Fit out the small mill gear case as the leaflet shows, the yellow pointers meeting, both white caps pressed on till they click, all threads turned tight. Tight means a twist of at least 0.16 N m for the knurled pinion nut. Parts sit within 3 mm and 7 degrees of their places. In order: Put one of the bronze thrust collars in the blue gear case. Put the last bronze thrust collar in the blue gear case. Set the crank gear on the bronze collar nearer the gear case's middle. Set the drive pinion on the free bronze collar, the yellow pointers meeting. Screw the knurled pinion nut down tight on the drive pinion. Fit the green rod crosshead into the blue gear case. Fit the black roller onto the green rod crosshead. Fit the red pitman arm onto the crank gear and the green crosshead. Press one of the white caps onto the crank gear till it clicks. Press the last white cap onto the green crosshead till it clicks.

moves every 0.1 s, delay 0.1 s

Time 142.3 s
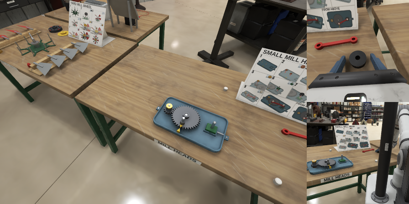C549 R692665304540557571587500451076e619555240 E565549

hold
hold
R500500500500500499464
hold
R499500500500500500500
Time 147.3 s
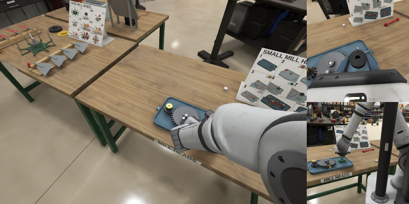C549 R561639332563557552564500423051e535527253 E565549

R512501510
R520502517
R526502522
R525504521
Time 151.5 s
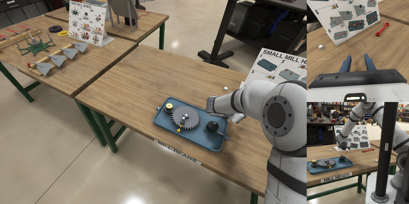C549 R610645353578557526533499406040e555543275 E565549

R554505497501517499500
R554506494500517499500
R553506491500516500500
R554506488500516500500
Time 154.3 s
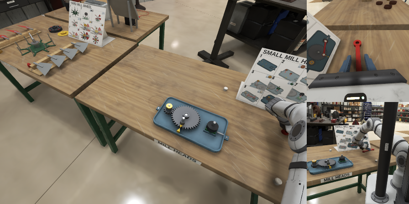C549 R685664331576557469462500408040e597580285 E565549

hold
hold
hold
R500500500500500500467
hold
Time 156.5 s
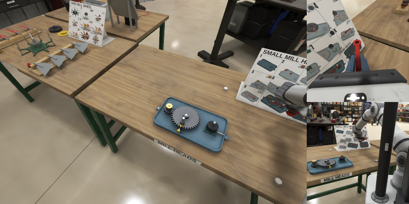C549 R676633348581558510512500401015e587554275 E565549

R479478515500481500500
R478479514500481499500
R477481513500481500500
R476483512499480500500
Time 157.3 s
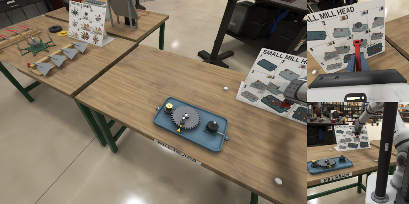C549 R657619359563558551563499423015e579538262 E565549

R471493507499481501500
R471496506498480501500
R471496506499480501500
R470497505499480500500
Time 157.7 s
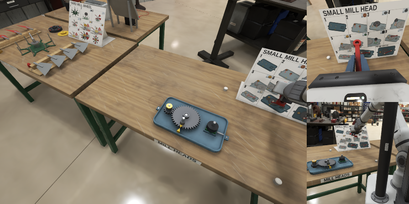C549 R645617362546560565582498443015e576534257 E565549

R470496505500481500500
R469498504500481500500
R470498504501480500500
R469498503501480499500
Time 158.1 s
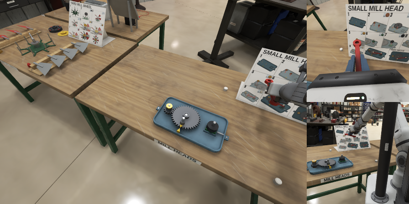C549 R633616365527561575595498468015e575532254 E565549

R469499501501480499500
R468500500501481500500
R469502499501481500500
R468503498501480500500
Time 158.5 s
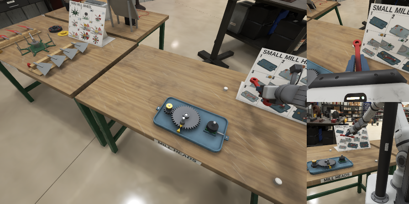C549 R620616366505559580600498495015e575531253 E565549

R468504496500480500500
R469505495500480500500
R469506494500480500500
R470508493500480500500
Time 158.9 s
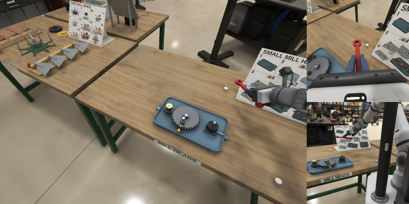C549 R607618364482559579597497524015e575531253 E565549

R470508492500481500500
R470508491500481501500
R471509490500480501500
R472510488500480500500
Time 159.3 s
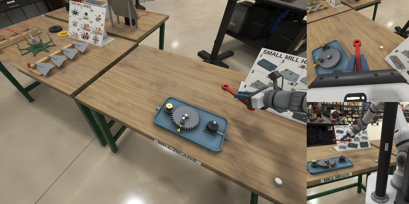C549 R594622361461559571587498550015e576533255 E565549

R474510488500480500500
R474510487499481501500
R475511487499481501500
R476511486500480500500
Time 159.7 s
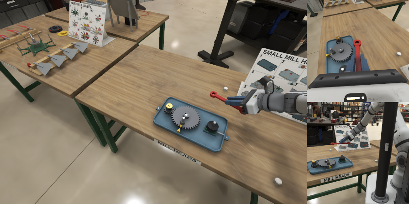C549 R583627356443559557570499572015e578536259 E565549

R476512485500480500500
R477513485500480501500
R479513485500481501500
R481513486500482501500
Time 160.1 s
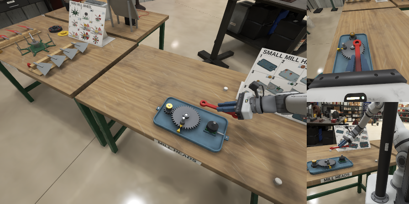C549 R573632351429559538546499589015e578540264 E565549

R483512487500484501500
R486510489500486501500
R489508490499489501500
R492506492499491501500
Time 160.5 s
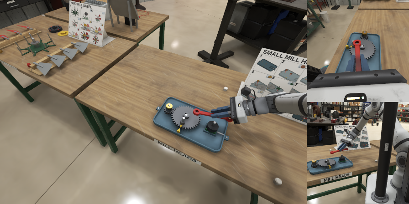C549 R567637345421558521526499597015e579544269 E565549

R495503495500494501500
R498501498
hold
hold
R493501501
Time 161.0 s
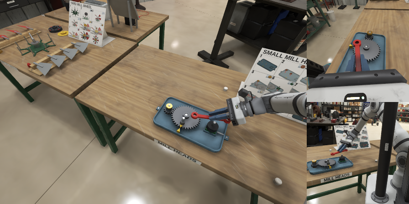C549 R565638344420557516519500598015e579546271 E565549

R486502502
R480503503
R478503503
R480504503
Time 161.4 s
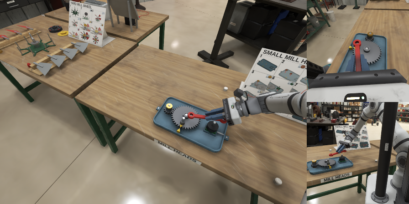C549 R560639345420557516519500598015e576546272 E565549

R484506502
R492507501
R498507500
R501506500
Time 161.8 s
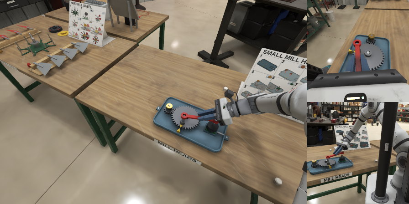C549 R554642346420557516519500598015e574546273 E565549

R501506500
R500505500
R500506499
R500509499
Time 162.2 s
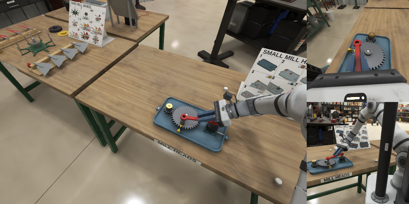C549 R554645346420557516519500598015e574547275 E565549

R500513500
R500512500
R500509500
R500505499
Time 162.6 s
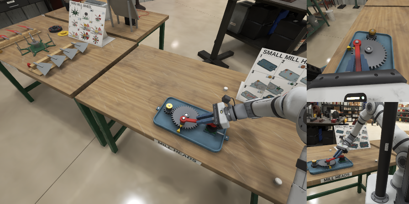C549 R554649346420557516519500598015e575550276 E565549

hold
hold
R500500500500500500511
hold
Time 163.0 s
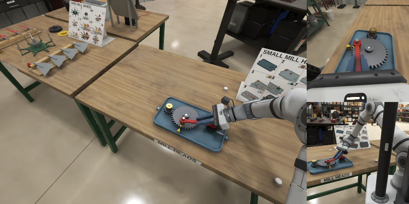C549 R554651346420557516519500598015e575550277 E565549

hold
hold
R500498499
R501489499500501500500
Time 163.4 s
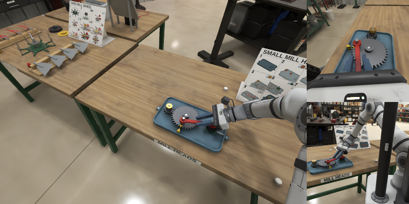C549 R554651346420557516519500598026e575551277 E565549

R503480497500502500500
R508475491500504500500
R513477485500506500500
R521483479500509500500
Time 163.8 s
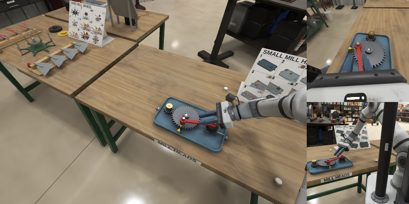C549 R556643343420557519523500597026e575546273 E565549

R527490474500512500521
R532496470500515500500
R534500468500516499500
R535504468499516499500
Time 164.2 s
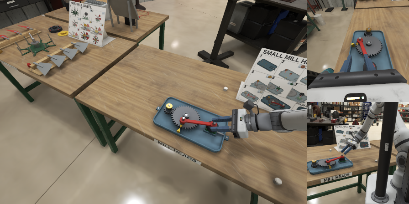C549 R567639332425557534541500591041e578538262 E565549

R535507469499516499500
R535509470499516500500
R536509470498516500500
R536509470498516499500
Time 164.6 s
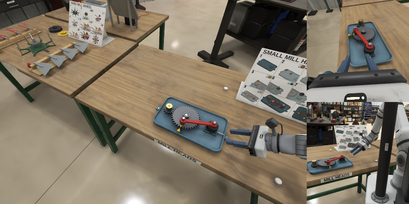C549 R581642319435558549561500579047e583533251 E565549

R535510470498516499500
R534510470499516499500
R534511470499516499500
R535511470498516499500
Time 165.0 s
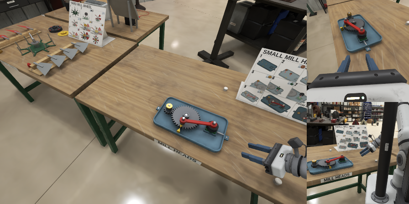C549 R596646306449560562577501563047e588531242 E565549

R535510470498516499500
R535509469498516499500
R534508469498516499500
R533507470498516499500
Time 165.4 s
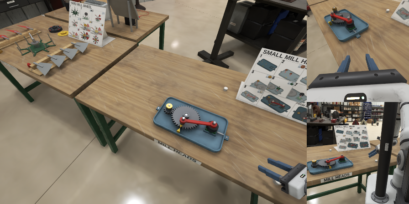C549 R610650293465561570590502544047e593531234 E565549

R530506471498515499500
R526505475499513498500
R522503478499510498500
R517502483499508499500
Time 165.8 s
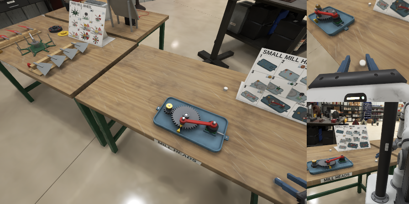C549 R621653282480563575597500525047e597531226 E565549

R514502487499506499500
R508501493499504499500
hold
hold
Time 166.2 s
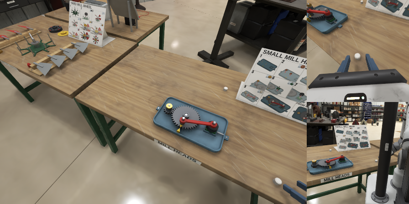C549 R626653277487564575598500517047e598531222 E565549

hold
R498506504
R496512508
R495517511
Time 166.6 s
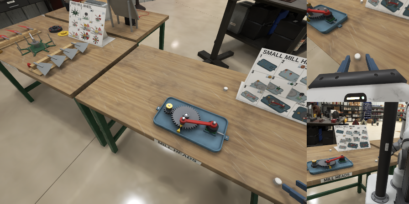C549 R626655278487564575598500517047e598531223 E565549

R496518511
R497517510
R498514509
R498510507
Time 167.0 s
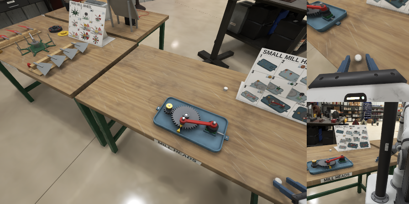C549 R624662283487564575598500517047e603536228 E565549

R499507505
hold
R500501501
hold
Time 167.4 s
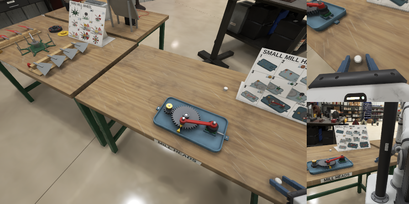C549 R624664285487564575598500517047e605538230 E565549

hold
R500500500500500501465
hold
hold
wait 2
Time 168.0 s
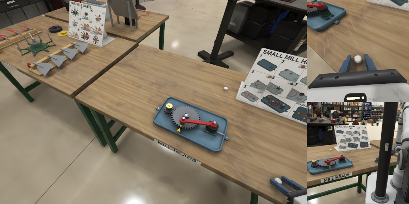C549 R624665285486564575598501517036e606538230 E565549

hold
hold
hold
R498494501
R495485503500499500500
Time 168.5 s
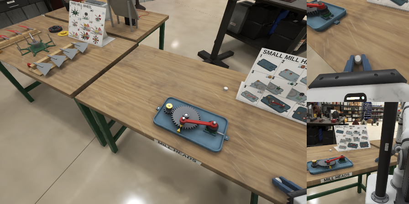C549 R624665285486564575598500517023e606538230 E565549

R489480508
R482483514500498500500
R472489520500497500500
R463493525500497501500
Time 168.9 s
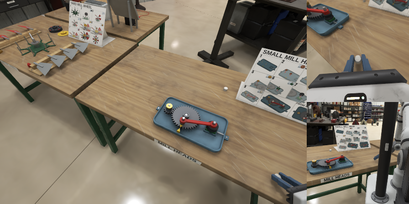C549 R620658288485564575598500519023e599533231 E565549

R456495527499496501500
R452494528499496500500
R450493528500496500500
R449492527500496500500
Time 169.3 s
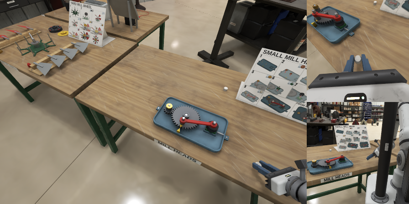C549 R603656299481565573597501524023e588530238 E565549

R450491527500496500500
R450489527500497500500
R451488527500497500500
R452487528500497500500
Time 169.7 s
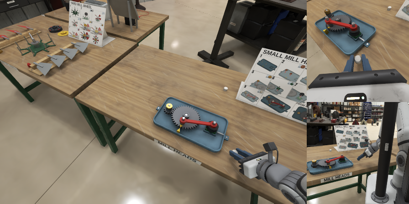C549 R583652311478566572596501529023e575527243 E565549

R453486530
R453485531501498500500
R455484530
R459484529501498500500
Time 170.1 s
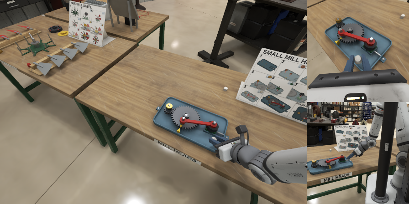C549 R563647323476566571595501532023e562524245 E565549

R463486526
R468487523501499500500
R473489518
R479491513501500501500
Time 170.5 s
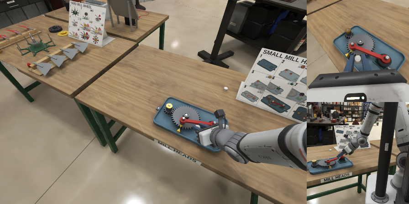C549 R548641335475565572594500533023e553523246 E565549

R486494509501500501500
hold
hold
hold
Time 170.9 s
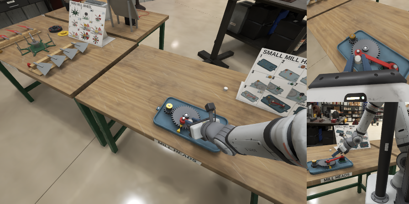C549 R542638339474564572594500533023e550523246 E565549

hold
R497501507
R495502514
R492503521
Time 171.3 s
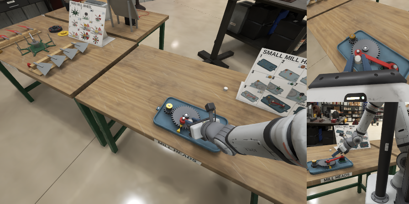C549 R541638340474564572594500533023e550523247 E565549

R492504523
R492505520
R494507516
R497507509
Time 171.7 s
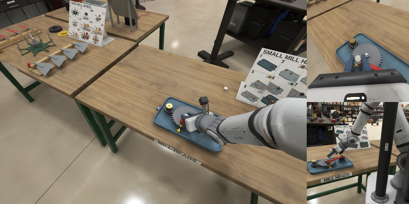C549 R538640348474564572594500533023e549526253 E565549

R499507503
R500506500
R500507499
R500506500
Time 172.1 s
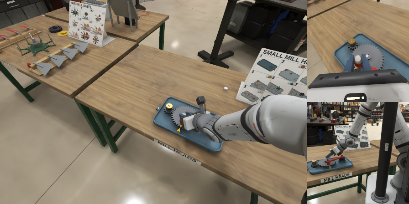C549 R538643351474564572594500533023e549528257 E565549

R500506500
R500504500
R500504499
R500505500
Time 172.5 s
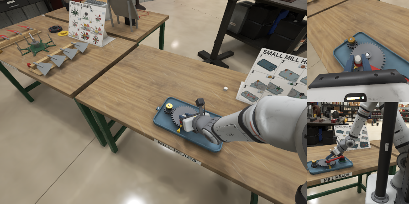C549 R538646351474564572594500533023e549529259 E565549

R500507500499500500500
R500509500498500499500
R500512501
R500515502497500499500
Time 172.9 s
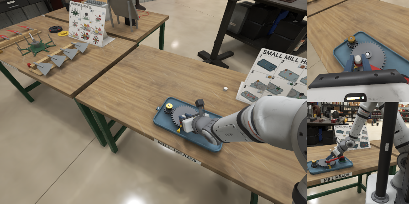C549 R537647351474564572594500534023e549530260 E565549

R500516502496500499500
hold
hold
hold
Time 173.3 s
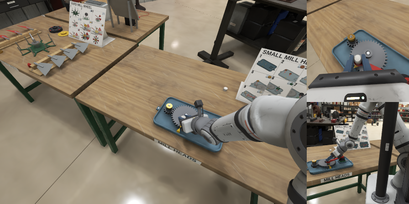C549 R537649351474565571594500534023e549531262 E565549

R501507501499500500500
R501504501500500500500
R501500501501501501500
R501497500
